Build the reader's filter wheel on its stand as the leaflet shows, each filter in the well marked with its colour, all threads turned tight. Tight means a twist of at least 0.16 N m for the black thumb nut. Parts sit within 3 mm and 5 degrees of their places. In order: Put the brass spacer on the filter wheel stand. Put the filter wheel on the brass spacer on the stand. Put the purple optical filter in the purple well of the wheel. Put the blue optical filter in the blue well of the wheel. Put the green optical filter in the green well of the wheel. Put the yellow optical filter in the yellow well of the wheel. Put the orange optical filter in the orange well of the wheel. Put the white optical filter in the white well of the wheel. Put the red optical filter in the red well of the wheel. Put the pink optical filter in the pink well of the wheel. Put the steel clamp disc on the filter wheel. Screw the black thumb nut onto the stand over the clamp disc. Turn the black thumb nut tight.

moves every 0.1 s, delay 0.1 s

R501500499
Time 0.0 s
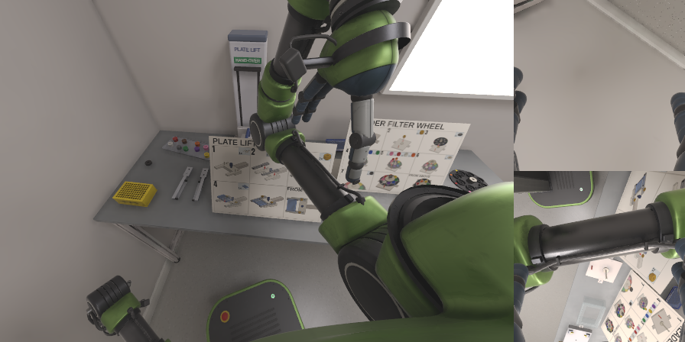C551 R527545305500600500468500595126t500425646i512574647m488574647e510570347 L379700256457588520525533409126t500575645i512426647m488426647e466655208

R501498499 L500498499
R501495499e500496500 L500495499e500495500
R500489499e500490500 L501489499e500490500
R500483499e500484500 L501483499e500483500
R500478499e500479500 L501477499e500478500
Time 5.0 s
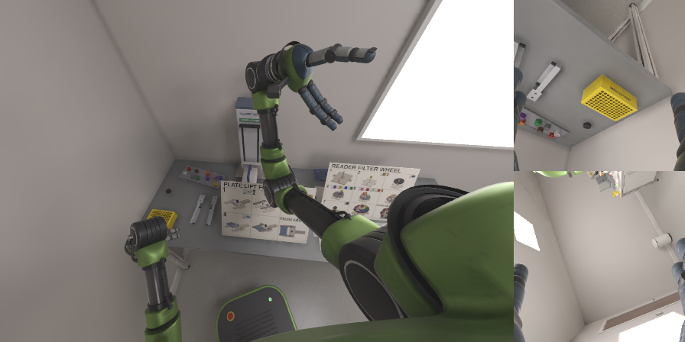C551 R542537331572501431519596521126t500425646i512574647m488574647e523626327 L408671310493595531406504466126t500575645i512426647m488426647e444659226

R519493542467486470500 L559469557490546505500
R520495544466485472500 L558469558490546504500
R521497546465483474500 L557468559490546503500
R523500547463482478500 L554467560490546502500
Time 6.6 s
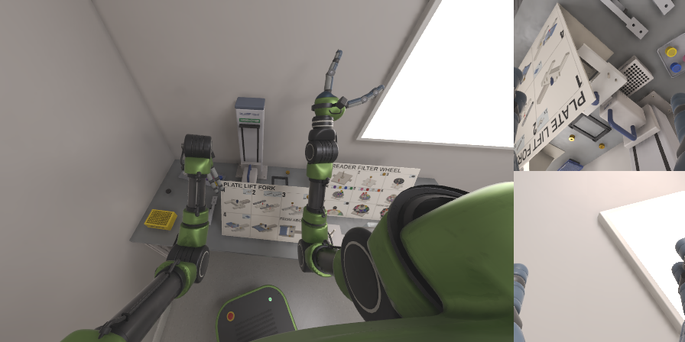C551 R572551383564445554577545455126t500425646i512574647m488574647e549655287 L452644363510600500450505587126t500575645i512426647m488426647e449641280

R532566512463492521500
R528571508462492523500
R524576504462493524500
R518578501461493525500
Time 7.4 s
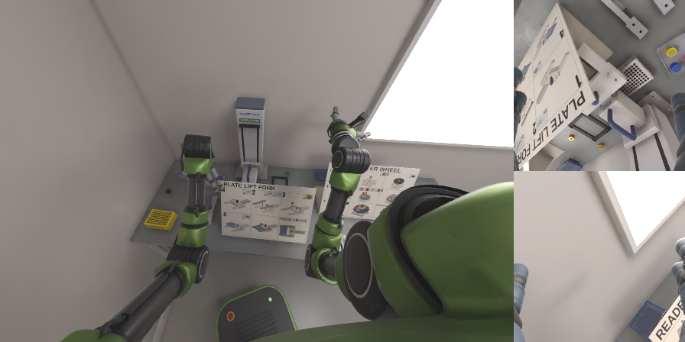C551 R586600388556534575566535434126t500425646i512574647m488574647e554656284 L452644363510600500450505586126t500575645i512426647m488426647e449641280

R491572487460491524500
R487568485460490523500
R485560483460489522500
R484552481461488521500
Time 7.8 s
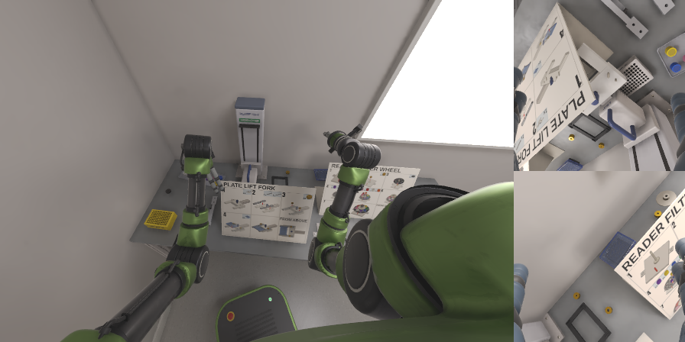C551 R583624384535575556566522428126t500425646i512574647m488574647e558653290 L452644363510600500450505586126t500575645i512426647m488426647e449641280

R486539483468489517500
R491523488479493511500
hold
hold
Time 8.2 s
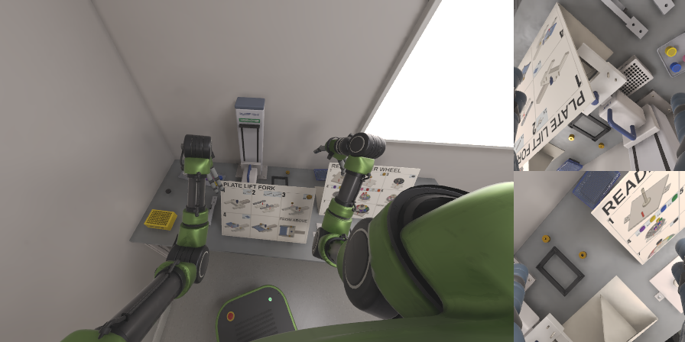C551 R579637379516594531571511430126t500425646i512574647m488574647e562651296 L452644363510600500450505586126t500575645i512426647m488426647e449641280

hold
hold
hold
hold
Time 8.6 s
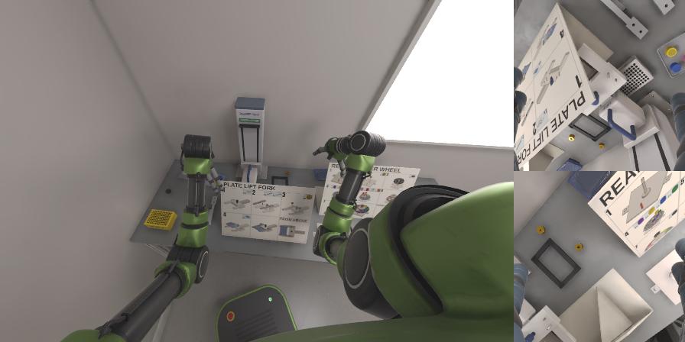C551 R579637379515595529571510430126t500425646i512574647m488574647e562651296 L452644363510600500450505586126t500575645i512426647m488426647e449641280

hold
R499498498 L499499498
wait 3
L488497489501499501500t500497500i500504500m500504500
L476495479501498503500t500488500i500512500m500512500
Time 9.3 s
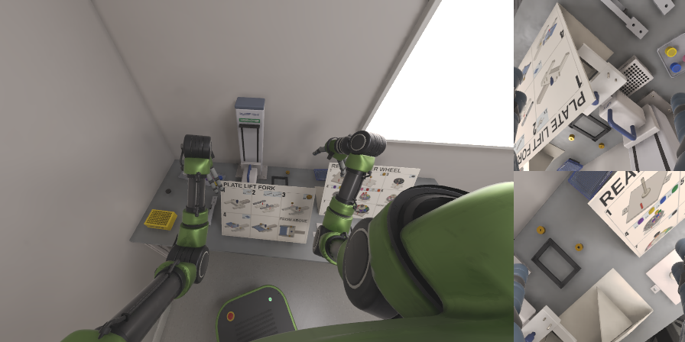C551 R578637379515595529571510430126t500425646i512574647m488574647e562651296 L452644363510600500450505586126t500575645i512426647m488426647e449641280

L460491467501498504500t500488500i500512500m500512500
L449489458501498504500t500489500i500511500m500511500
L440487451501498503500t500489500i500511500m500511500
L434486448502497502500t500489500i500511500m500511500
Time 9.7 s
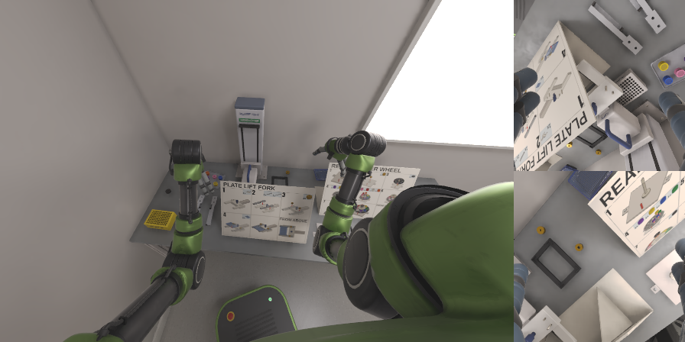C551 R578637378515595529571510430126t500425646i512574647m488574647e562651296 L440641353506600502448502585103t500561646i512441647m488441647e443645273

L431485446503497500500t500489500i500511500m500511500
L430485446505496498500t500489500i500511500m500511500
L430485446507495496500t500489500i500511500m500511500
L432486447510494494500t500489500i500511500m500511500
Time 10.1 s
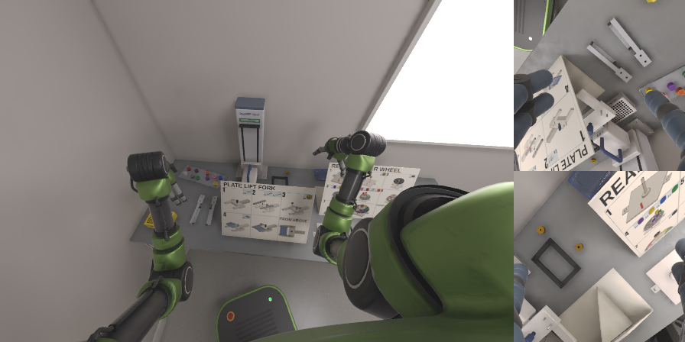C551 R579637379515595529571510430126t500425646i512574647m488574647e562651297 L419637337507600506445498584075t500547646i512455647m488455647e434649265

L438488451513492493500t500489500i500512500m500512500
L448490458514492492500t500488500i500512500m500512500
L466493471511493494500t500488500i500512500m500512500
L482496484t500496499i500503499m500503499
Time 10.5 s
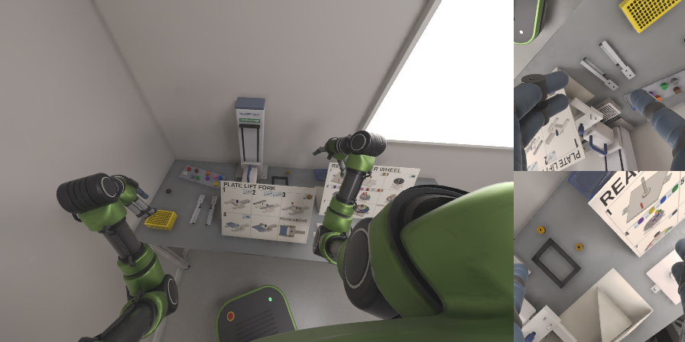C551 R579637379515595529571510430126t500425646i512574647m488574647e562651297 L400633323513597521438492578048t500533646i512468647m488468647e426652255

R500500499 Lt500485496i500512497m500512497
Lt500497499i500503499m500503499
Lt500486496i500511498m500511498
Lt500503501i500499501m500499501
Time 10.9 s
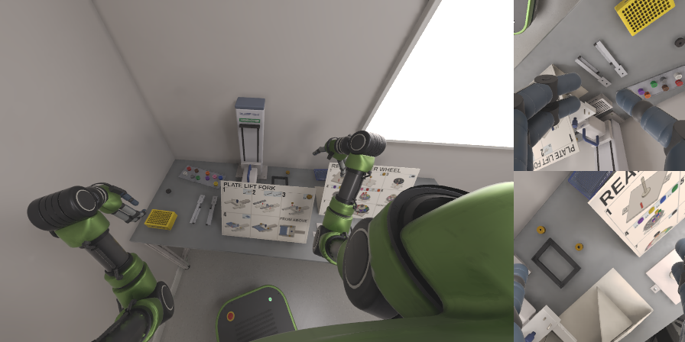C551 R579637379515595529571510430126t500425646i512574647m488574647e562651297 L397632321515596524436490576029t500523644i512477645m488477645e425653253

Lt500494499i500504500m500504500 B501498499
Lt500506503i500496502m500496502 B502491495
Li500497501m500497501 B504481489
B506470482
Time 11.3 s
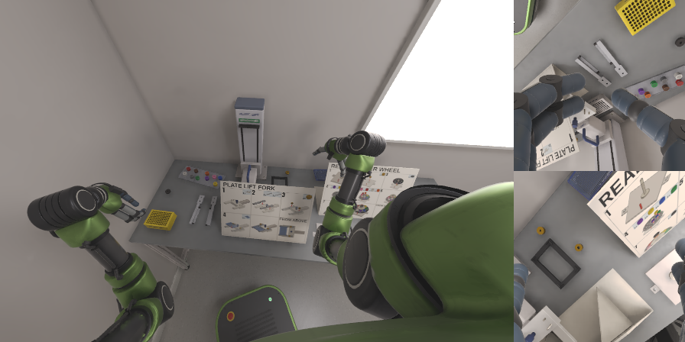C550 R579637379516594529571510430126t500425646i512574647m488574647e565651298 L398633321515596524436491576026t500521645i512478646m488478646e428653255

L506498502 B508460477
Lt500501500 B510451472
B511444468
B512439465
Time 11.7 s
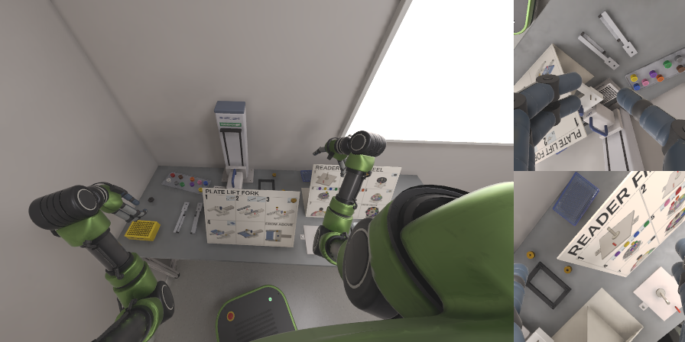C551 R579637379515595529571510430126t500425646i512574647m488574647e566651298 L398632321515596524436491576032t500525646i512476647m488476647e429652257

B512435463
B513433461
B513432461
B513434462
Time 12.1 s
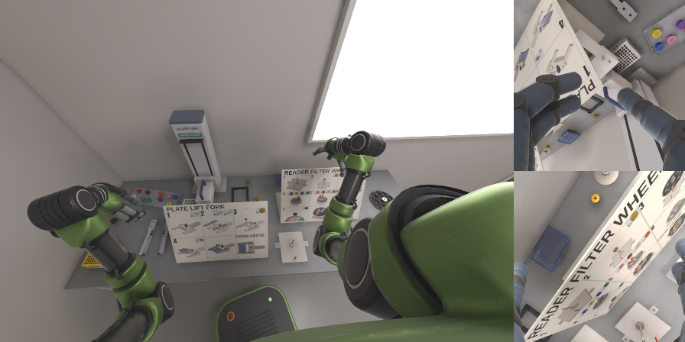C551 R579637379515595529571510430126t500425646i512574647m488574647e566651298 L397632321515596524436490576032t500525646i512476647m488476647e429653256

B512437463
B511442466
B510448470
B508456475
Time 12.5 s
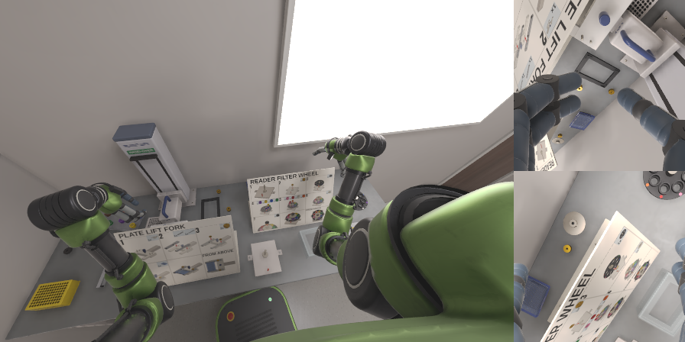C551 R578638378515595529571510430126t500425646i512574647m488574647e564651296 L397632320514596524436490576032t500525646i512476647m488476647e427652255

B507465480
B505476486
B503486492
hold
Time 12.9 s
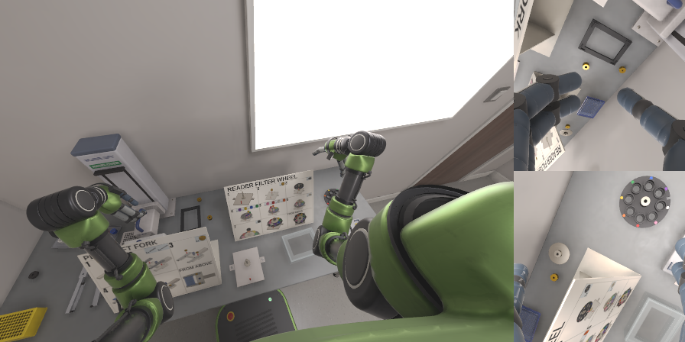C551 R578638378515595529571510430126t500425646i512574647m488574647e561651296 L396632320514596524436490576032t500525646i512476647m488476647e424652253

hold
hold
hold
hold
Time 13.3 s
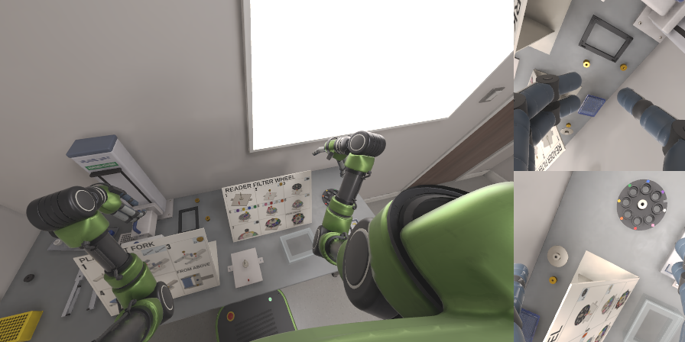C551 R579637379515594529571510430126t500425646i512574647m488574647e563651297 L397632321515596524436490576032t500525646i512476647m488476647e426653254

R488504497499499501500t500503500i500497500m500497500
R472506494498497502500t500512500i500488500m500488500
R451507489497496503500 L499500498
R436505487496495504500t500511499i500490499m500490499
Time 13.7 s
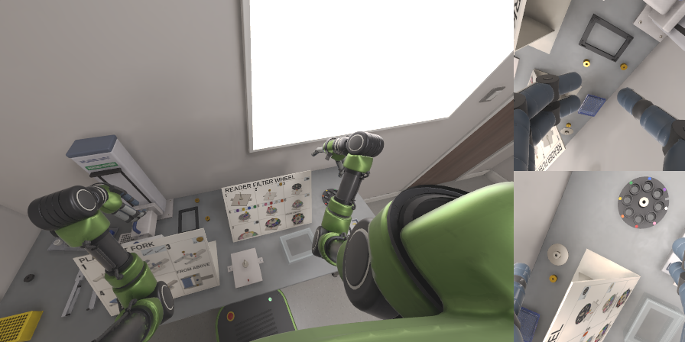C551 R573639378514595528572510431115t500433646i512566647m488565647e559652295 L397632321514596524436490576032t500525646i512476647m488476647e425652253

R425503485496494505500t500511499i500489499m500489499
R419503483495493505500t500511500i500489500m500489500
R417502482495493504500t500512500i500488500m500488500
R416501482495493503500t500513500i500487500m500487500
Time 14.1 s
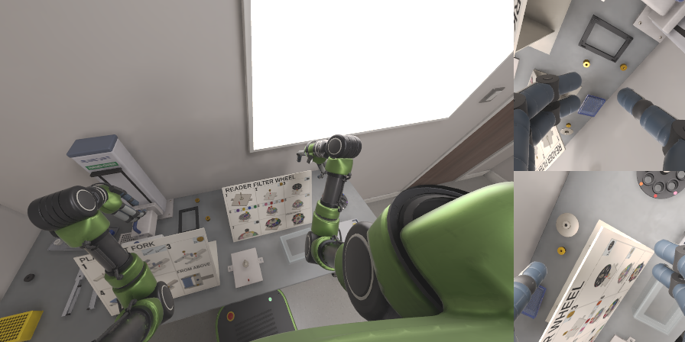C551 R551640374508597524576510435089t500446645i512552646m488552646e552653293 L397632321515596524436490576032t500525646i512476647m488476647e426653254

R415500481495494502500t500512500i500488500m500488500
R414499481495494502500t500512500i500488500m500488500
R414499480495494502500t500512500i500488500m500488500
R415498480495493501500t500512500i500488500m500488500
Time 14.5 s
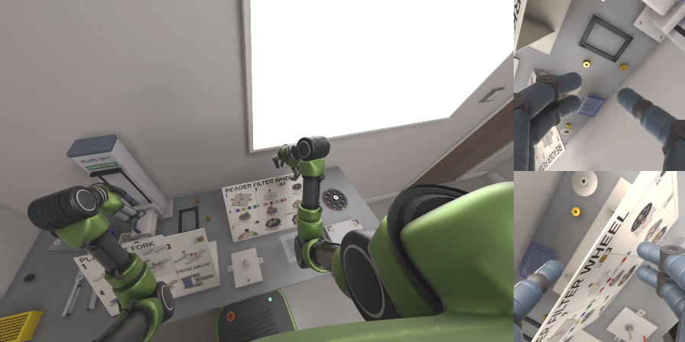C551 R524640368505598519580508440059t500462645i512538647m488538647e542653292 L397632321514596524436490576032t500525646i512476647m488476647e426653253

R415499480495493501500t500508500i500492500m500492500
R415498480495493500500t500509498i500493499m500493499
R415498480496494500500t500503500i500497500m500497500
R415498480496494499500t500507498i500495499m500495499
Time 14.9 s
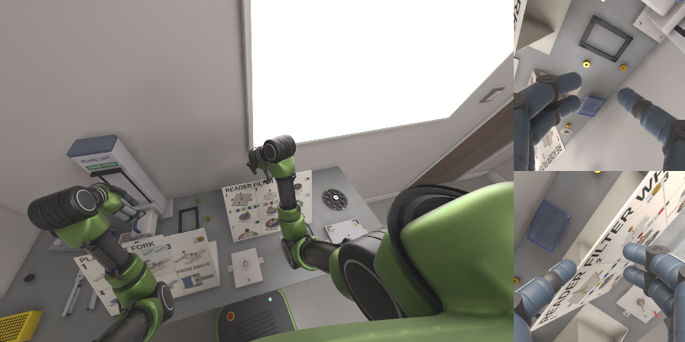C551 R497640362504599514584504446037t500473645i512527646m488527646e531651294 L397633321515596524436490576032t500525646i512476647m488476647e426653253

R415498480496493499500t500518494i500486496m500486496
R415498480496493499500t500503500i500497500m500497500
R415499480496492499500t500494503i500502502m500502502
R415501480496492499500
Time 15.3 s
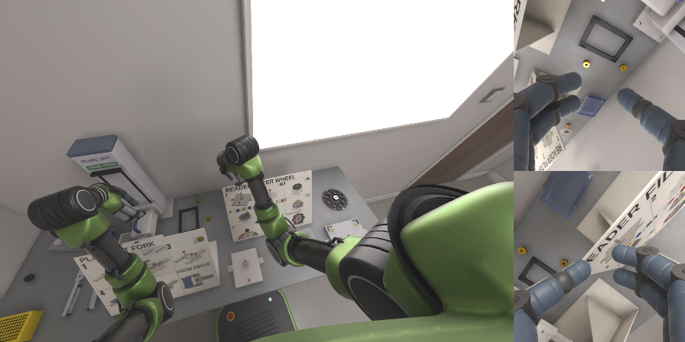C551 R470640356505599509587500452020t500482643i512520645m488520645e518646296 L397633321515596524436490576032t500525646i512476647m488476647e426653253

R416506481496492499500i500503501m500503501
R420515482497491499500t500498500
R433534486497491498500
R450554490498490498500
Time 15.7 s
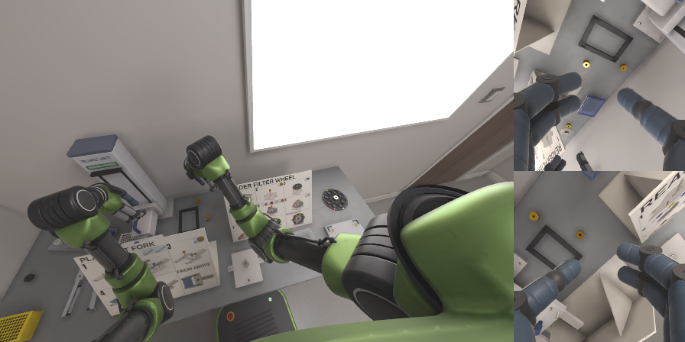C551 R443642350507600506591496460032t500474646i512524647m488524647e506641296 L397633321515596524436490576032t500525646i512476647m488476647e426653253

R471571496498490499500
R488582500498490499500
R499587502498490500500
R504588503499489500500
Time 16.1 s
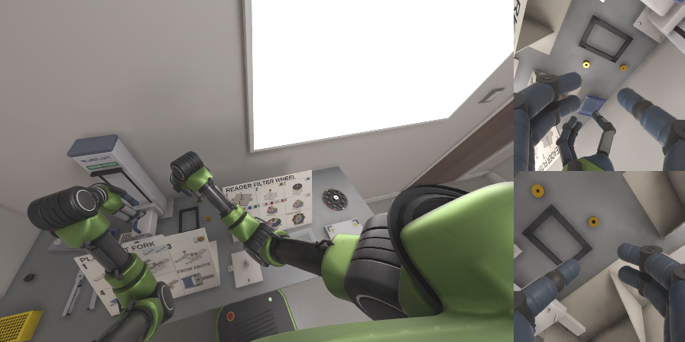C551 R433664349509600504595493470033t500474645i512524647m488524647e508643292 L397633321515596524436490576032t500525646i512476647m488476647e426653254

R505587502500489500500
R506584501500489500500
R505576501500490500500
R505565500500491500500
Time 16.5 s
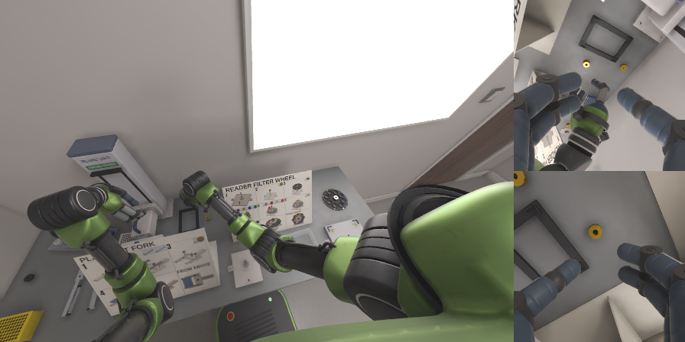C551 R433691349510599504598491482033t500474645i512524647m488524647e512647290 L397633321515596524436490576032t500525646i512476647m488476647e426653253

R504543500
R503523500501497501500
R502508500
hold
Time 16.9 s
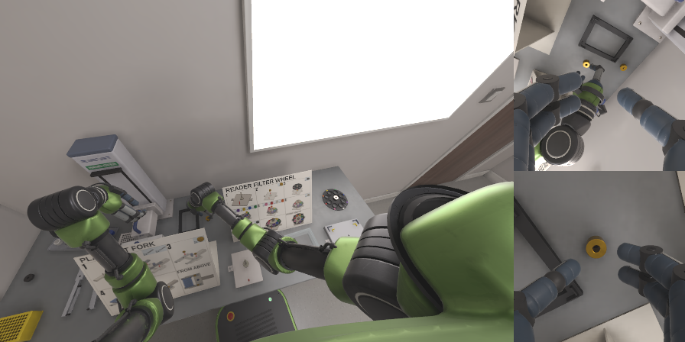C551 R434704349510599505599491488033t500474645i512524647m488524647e513647289 L397633321515596524436490576032t500525646i512476647m488476647e426653253

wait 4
R502499499
hold
hold
R502499500
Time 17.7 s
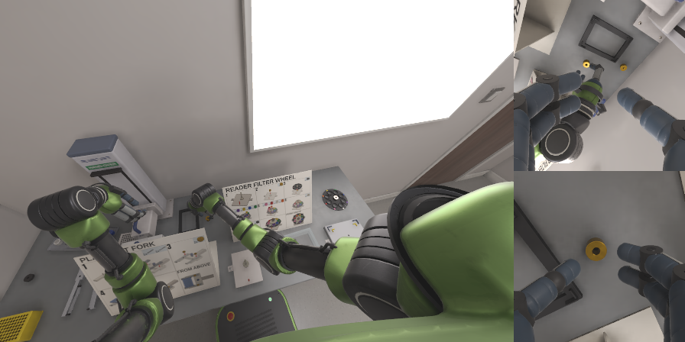C551 R434705349509599505599492488033t500474645i512524647m488524647e514647289 L397633321515596524436490576032t500525646i512476647m488476647e426653253

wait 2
R500506500500504500500
R498513501501508500500
R498520501501508500500
R499522500
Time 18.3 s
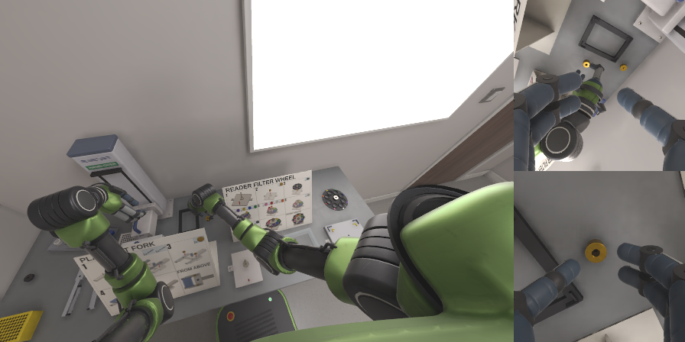C551 R434707350509599505598491483033t500474645i512524647m488524647e513647289 L397633321515596524436490576032t500525646i512476647m488476647e426653253

R501521499
R501517499500501501500
R501510499
R501505500
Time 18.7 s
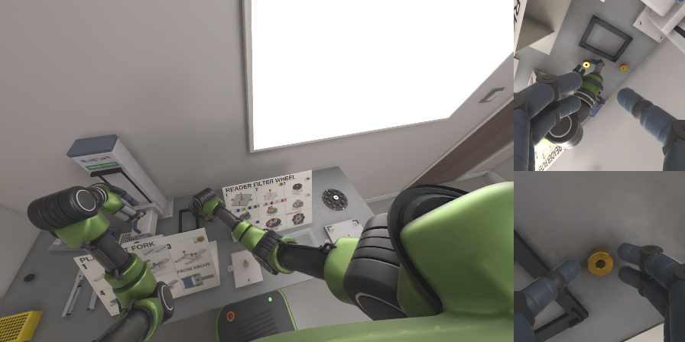C551 R434714350509599505598492480033t500474645i512524647m488524647e513647290 L397633321515596524436490576032t500525646i512476647m488476647e426653253

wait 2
R502500499
hold
Rt500504500i500495500m500495500
R501501499
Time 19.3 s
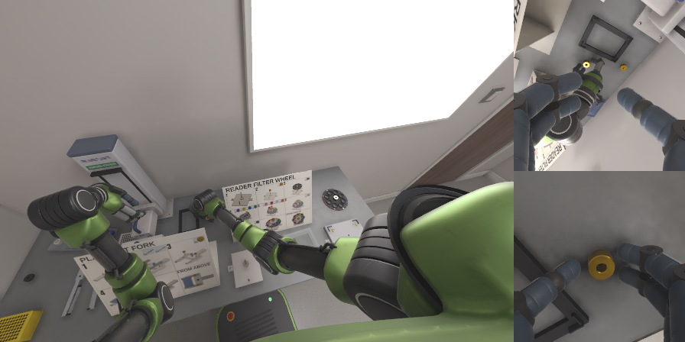C551 R434715350509600505598492480031t500475645i512523647m488523647e513647290 L397633321515596524436490576032t500525646i512476647m488476647e426653254

Rt500504500i500495500m500495500
R501501499t500504500i500495500m500495500
Rt500504500i500495500m500495500
Rt500504501i500495500m500495500
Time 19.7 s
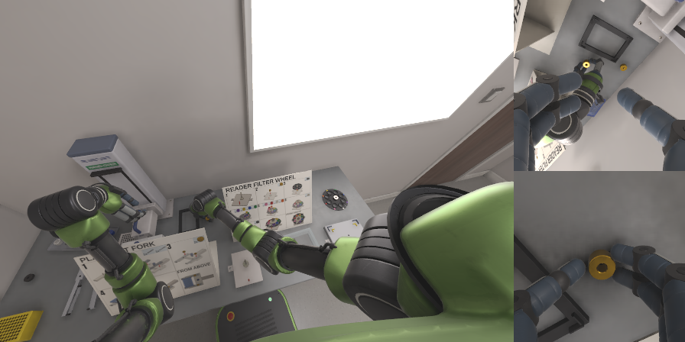C551 R433715350509600505598493480020t500480645i512517647m488517647e513647290 L397633321515596524436490576032t500525646i512476647m488476647e426653254

R502501499t500504501i500494500m500495500
Rt500499500i500494500m500494500
Rt500502499i500498499m500498499
Rt500506498i500497498m500496498
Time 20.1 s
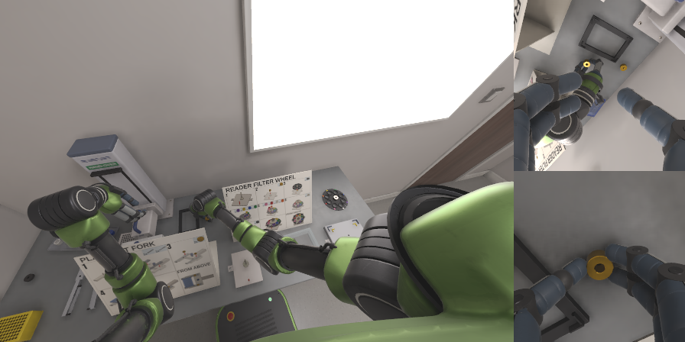C551 R433715350508600505598493480015t500481646i512513647m488513647e513647290 L397633321515596524436490576032t500525646i512476647m488476647e426653254

Rt500510496i500496497m500495497
Rt500510497i500495498
R501498499m500494498
R501486499t500508498i500494498m500493498
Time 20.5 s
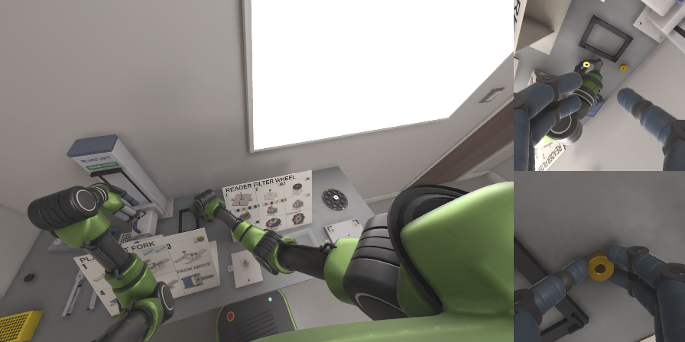C551 R434715350509600505598492480013t500483645i512513646m488514646e513647290 L397633321515596524436491576032t500525646i512476647m488476647e426653254

R501471499
R501453497500499500500
R502440494500498500500
R504429487
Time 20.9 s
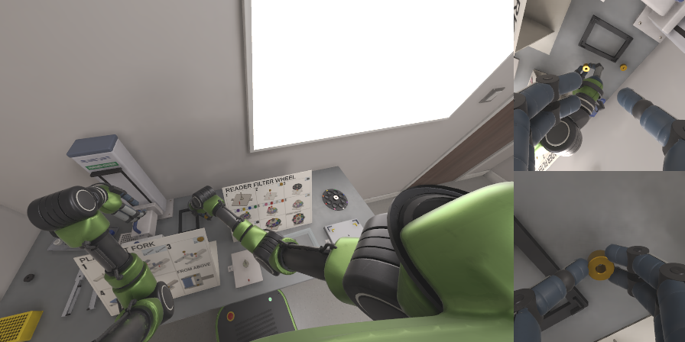C551 R434704349509599505598492481013t500483645i512514646m488514647e514648288 L397633320515596524436491576032t500525646i512476647m488476647e426653253

R507423480500497500500
R512421471500497499500
R520423464500497499500
R531429461500497499500
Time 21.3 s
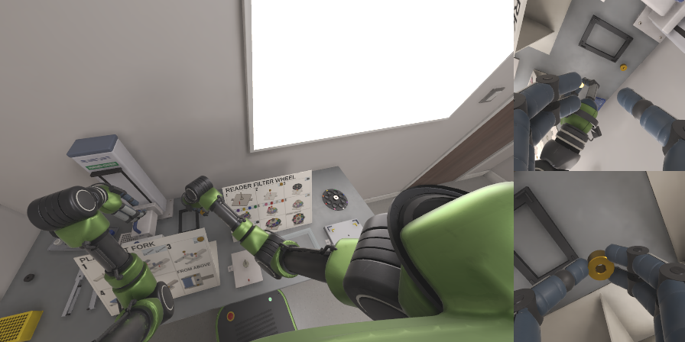C551 R436680342508599506598493484013t500483645i512513646m488514647e515649286 L397633321515596524436491576032t500525646i512476647m488476647e426653253

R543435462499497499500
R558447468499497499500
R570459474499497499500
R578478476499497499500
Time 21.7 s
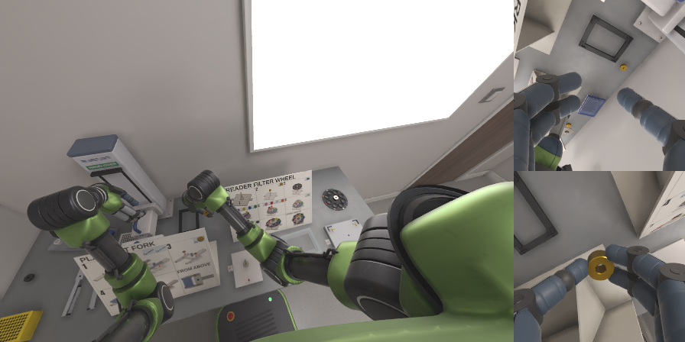C551 R452662331508599506599493487013t500483645i512513646m488514647e522653282 L397633321515596524436491576032t500525646i512476647m488476647e426653254

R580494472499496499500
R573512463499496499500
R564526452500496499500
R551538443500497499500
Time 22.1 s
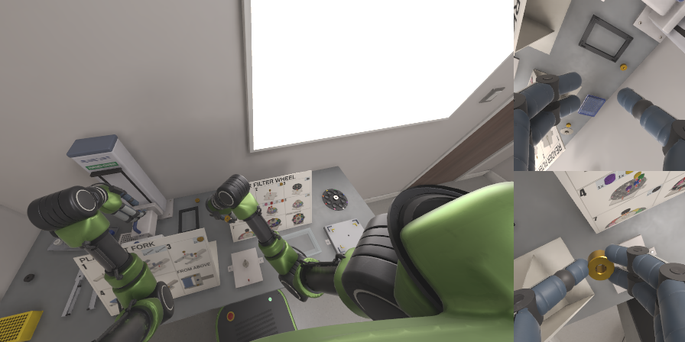C551 R475663321508599506599493491013t500483645i512513646m488514647e539658270 L397633321515596524436491576032t500525646i512476647m488476647e426653253

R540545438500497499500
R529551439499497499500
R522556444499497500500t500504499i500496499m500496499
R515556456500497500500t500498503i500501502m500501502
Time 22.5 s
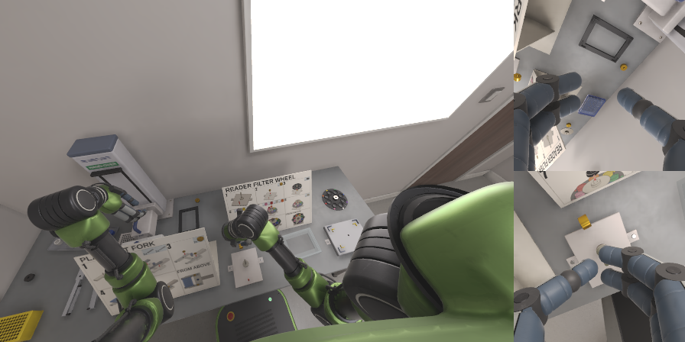C550 R485678303509599506600492495000t500491643i512508644m488507645e561658252 L397632321515596524436490576032t500525646i512476647m488476647e426653254

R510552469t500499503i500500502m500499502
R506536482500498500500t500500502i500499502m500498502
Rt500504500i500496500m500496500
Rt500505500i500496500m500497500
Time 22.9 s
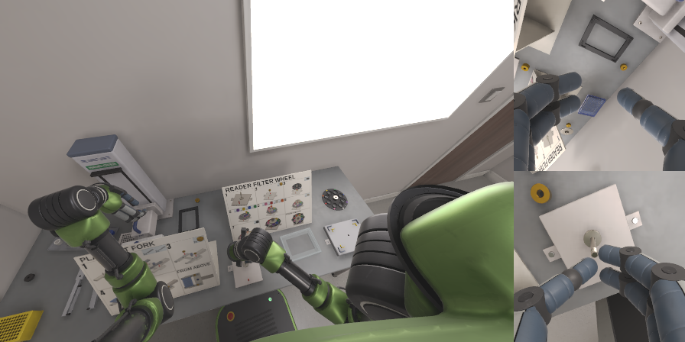C551 R488691295509599507600491497000t500491645i512507647m488506647e572655247 L397633321515596524436490576032t500525646i512476647m488476647e425653254

Rt500502499i500499499m500498499
Rt500504498i500496498m500495498
R498499503500499500500t500502498i500498499m500497498
R491500510498496501500t500494500i500506500m500506500
R484503519497492503500t500485501i500516501m500517501
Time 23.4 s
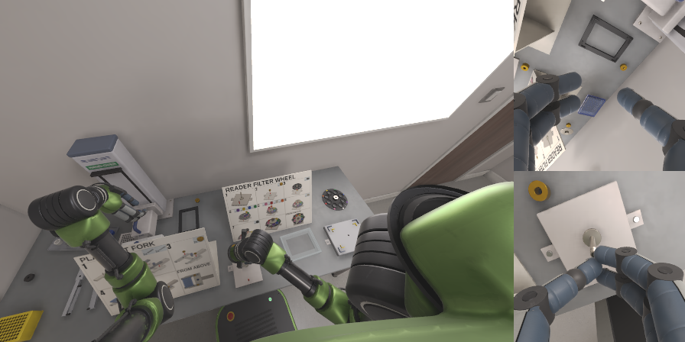C551 R487692295509599506600492498000t500493644i512504646m488503646e571655247 L397633321515596524436490576032t500525646i512476647m488476647e426653254

R478509528496488505500t500482501i500519501m500520501
R475516533496485507500i500515501
R473524535498483507500m500508500
R473528533502481506500
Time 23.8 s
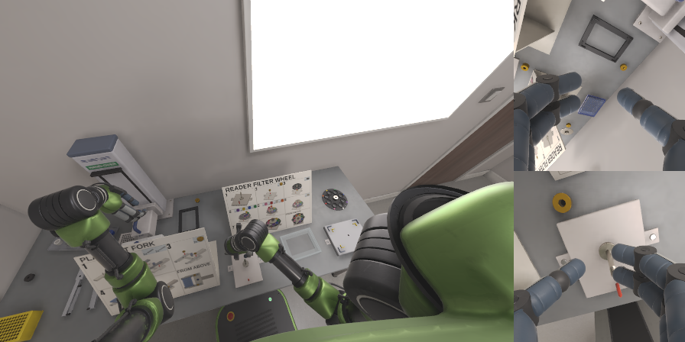C551 R480695304503600503599497511029t500476645i512523647m488522647e560658251 L397633321515596524436490576032t500525646i512476647m488476647e426653254

R475529527506482505500
R480524519508485503500
R488515510506490502500
R495506504504495501500
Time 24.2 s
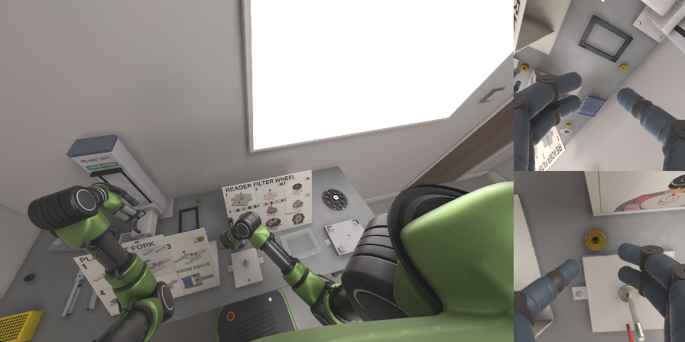C551 R473704312497600508596500529032t500475645i512525647m488524647e554659255 L397633321515596524436490576032t500525646i512476647m488476647e426653254

hold
hold
hold
R501507500500495500500
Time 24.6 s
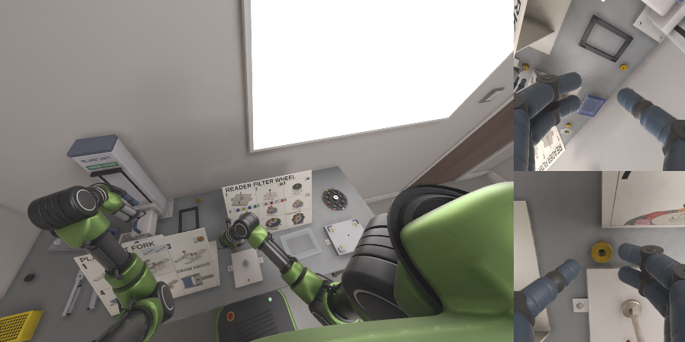C551 R472705313497599510595500532032t500475645i512525647m488524647e554659256 L397633321515596524436490576032t500525646i512476647m488476647e426653254

R501514499500491500500
R502520499500491499500
R501523499
R501521499
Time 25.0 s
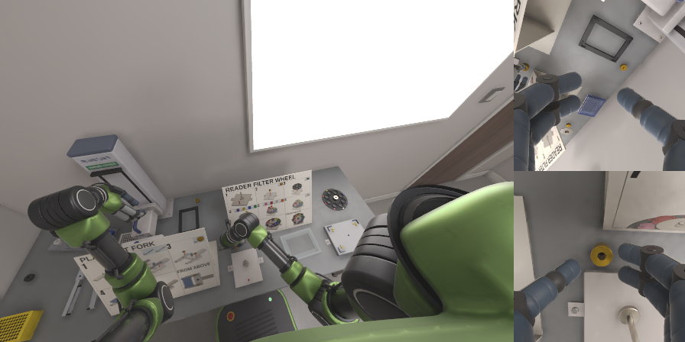C551 R472709313496599510592499539032t500475645i512525647m488524647e554659256 L397633321515596524436490576032t500525646i512476647m488476647e426653254

R501517499
R501511499
hold
hold
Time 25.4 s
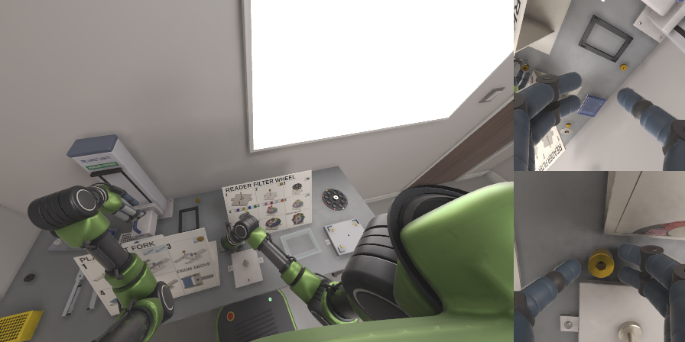C551 R472714313497599510592499540032t500475645i512525647m488524647e554659256 L397633321515596524436490576032t500525646i512476647m488476647e426653254

hold
hold
Rt500504500i500495500m500495500
hold
Rt500504500i500495500m500495500
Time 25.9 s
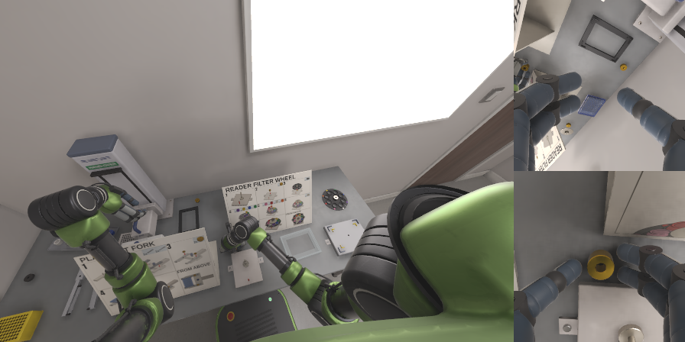C551 R472715313497599510592499540027t500477645i512521647m488521647e554659256 L397633321515596524436490576032t500525646i512476647m488476647e426653254

Rt500504500i500495500m500495500
R500500500t500504500i500495500m500495500
Rt500504500i500495500m500495500
Rt500504500i500494500m500495500
